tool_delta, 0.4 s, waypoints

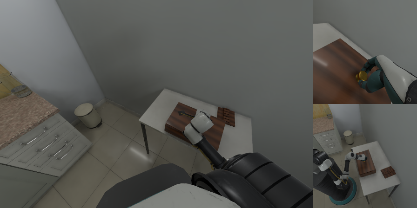R 256 567 378, 9 98 15, 49 -18 86, 25, tips 15 26 124, 23 66 125, 6 65 125, -9 40 59, -19 35 58. Base. Camera 699, 0 74 68, 100 0 0

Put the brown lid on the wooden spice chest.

R502500499500500500485t502524493i498489497m500488495r500500499l501500500 B500500500
